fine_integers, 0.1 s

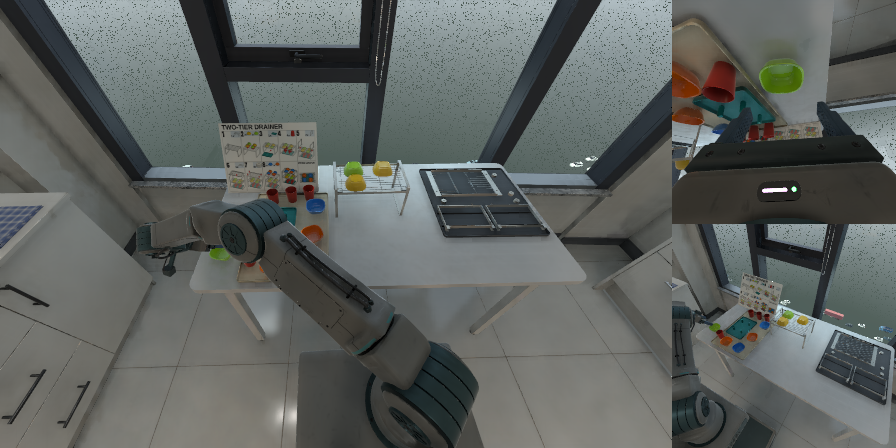R 540 539 116, 57 -15 -81, 25 97 0, 94. Base. Camera 2 146 791, 66 -4 -75, -6 -100 0
54033,53926,11575,3128,25011,-1043,9368,0,0,0

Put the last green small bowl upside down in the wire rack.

54290,53841,9920,3071,24571,-1109,9368,1,0,-2
